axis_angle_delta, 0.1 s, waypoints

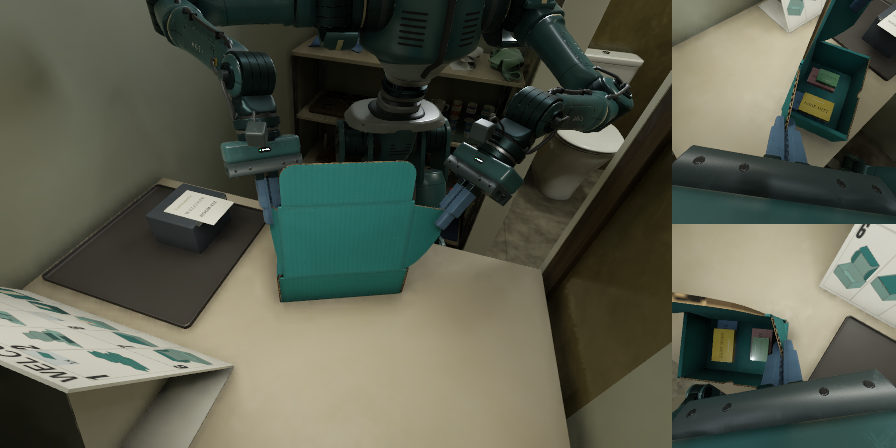R 468 -385 168, 40 6 -91, 25 -97 4, 2. L 511 -111 165, 23 -61 -76, -97 -20 -13, 2. Base. Camera 895 -370 529, -73 15 -67, 17 98 4

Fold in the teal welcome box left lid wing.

right position: -0.3 0.9 -0.2; rotation: 0.07 0.05 -1.00 6.0; gripper: 0.0
left position: -2.1 -0.6 -0.5; rotation: -0.13 -0.02 0.99 19.9; gripper: 0.0
base: 0.0 0.1 0.0
